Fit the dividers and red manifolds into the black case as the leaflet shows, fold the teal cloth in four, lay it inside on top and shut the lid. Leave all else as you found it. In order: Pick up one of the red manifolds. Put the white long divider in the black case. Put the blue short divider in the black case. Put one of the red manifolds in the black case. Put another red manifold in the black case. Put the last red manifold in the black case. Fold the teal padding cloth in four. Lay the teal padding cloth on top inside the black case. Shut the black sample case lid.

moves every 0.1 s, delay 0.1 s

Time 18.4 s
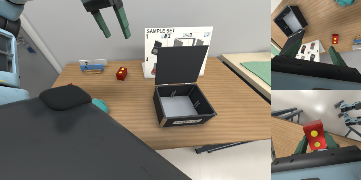C550 R604554249499600507418503443050e621517172 L485534337530595506422521559085e401520327 E536550

L466525535492467506500
L466525534492467506500
L468524532493467506500
L468523532494468506500e492507496
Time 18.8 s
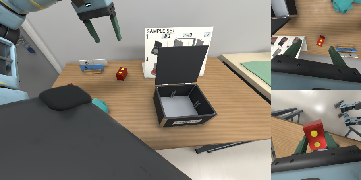C550 R604554248499600507418503443050e621517171 L472544350518598507403517515085e395526325 E536550

L468524533494468507500e494505497
L467524533494467506500
L468524532495467506500
L468524532496467505500
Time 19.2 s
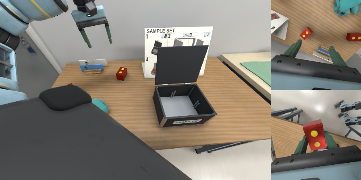C550 R604554249499600507418504443050e621517172 L457555365506600503406507465085e392529324 E536550

L468524533497466503500
L469524534499466502500
L469524534500466501500
L469524534500466500500
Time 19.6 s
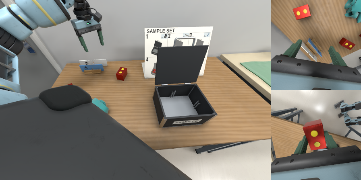C550 R604554249499600507418503443050e621517172 L443566379500600500436500423085e392532325 E536550

L469524535500467500500
L470524535500467500500e509501506
L470524535500466500500e512500507
L472522532501468500500e514501509
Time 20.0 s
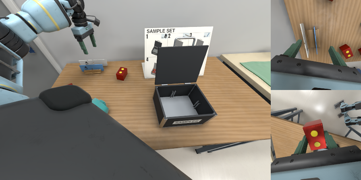C550 R604554249499600507418503443050e621517172 L429577394500600499482499402085e394534326 E536550

L483514520501481501500
L495504507501494501500
hold
hold
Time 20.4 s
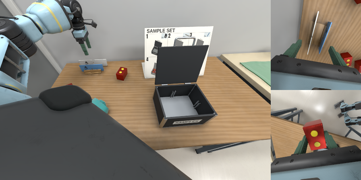C550 R604554248499600507418503443050e621517171 L421582403500600499513499401085e399534329 E536550

hold
L507521506501502499466
L513542512501504499460
L513547512500504500460
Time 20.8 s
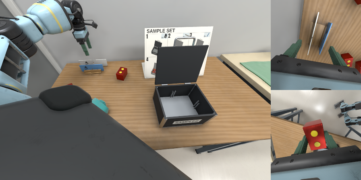C550 R604554249499600507418503443050e621517172 L421583403500600500512500401085e399535330 E536550

L510542509500502499460
L505536505
L502529502
L500516500
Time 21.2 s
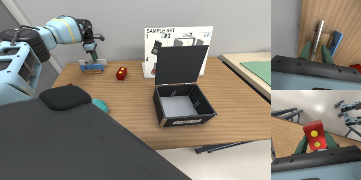C550 R604554248499600507418503443050e621517172 L426605408501600500508500400030e405542333 E536550

L500505500
hold
L500500500500501500470
hold
